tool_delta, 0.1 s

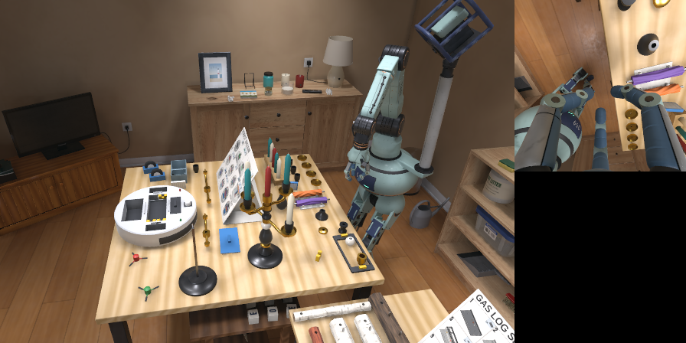R 449 902 1400, 0 100 1, -86 -1 51, 32, tips 0 -20 147, 23 13 147, -22 14 147. Base. Camera 1080, 1 53 85, 100 -2 0

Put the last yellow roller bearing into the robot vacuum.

R500500500500500500500t500500500i499500500m500500500 B527515453
